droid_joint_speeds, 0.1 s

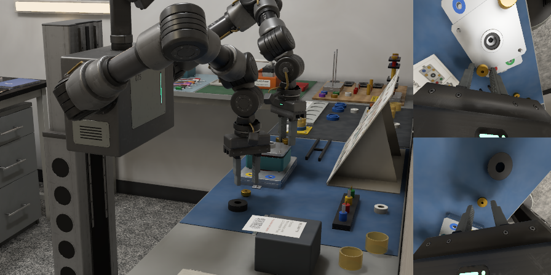R joints 121 15 -123 113 -57 19 53, 478 -133 48, 0 0 -100, -75 -66 -1, 39. L joints 127 8 -127 99 -53 31 -131, 524 102 97, 0 0 -100, -76 65 0, 35. Torso joints 577. Base. Camera 908 -1486 566, -36 89 -28, 93 37 0

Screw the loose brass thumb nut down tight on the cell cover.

[0.00, 0.00, 0.00, 0.01, 0.00, 0.00, 0.00, 0.65, -0.16, 0.10, 0.32, -0.07, -0.40, -0.07, 2.06, 0.69, 0.000, 0.000, 0.000, 0.00]
